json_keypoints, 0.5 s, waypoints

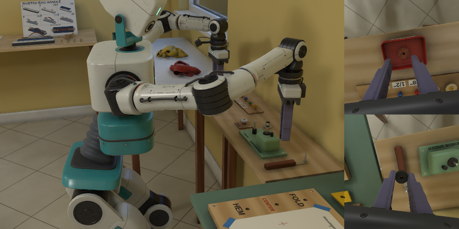R 526 -282 113, -1 0 -100, 18 98 0, 25. L 421 282 81, 0 0 -100, -14 99 0, 42. Base. Camera 127 -1373 648, 5 92 -38, 100 -7 -3
{"right": {"points": [527.1, -281.5, 232.7, 522.2, -303.8, 112.7, 530.5, -259.6, 112.6]}, "left": {"points": [420.8, 282.2, 201.3, 416.6, 313.0, 81.4, 425.2, 251.7, 81.3]}, "base": [0.0, 0.0, 0.000]}

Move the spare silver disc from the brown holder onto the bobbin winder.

{"right": {"points": [527.1, -281.5, 232.6, 524.5, -291.6, 112.6, 528.2, -271.9, 112.6]}, "left": {"points": [465.6, 103.3, 222.3, 460.8, 136.2, 102.4, 469.9, 70.9, 102.2]}, "base": [-0.1, 0.0, 0.000]}
